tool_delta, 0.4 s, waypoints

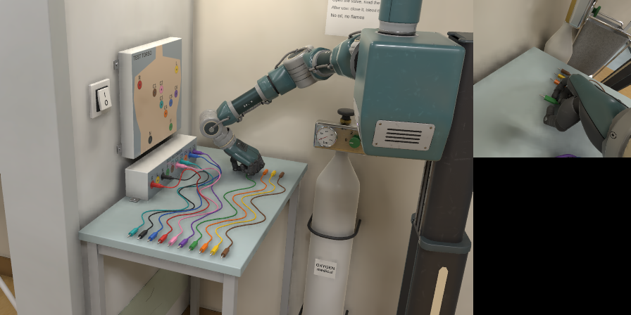R 63 660 1596, 7 94 33, 98 -1 -18, 8, tips 18 31 107, 18 64 108, 6 43 74, -10 40 66, -21 39 59. Base. Camera 656, 2 36 93, 100 -4 0

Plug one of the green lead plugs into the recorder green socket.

R500500500500500500493t500504500i501492500m500500499r500500500l500500499 B500500500
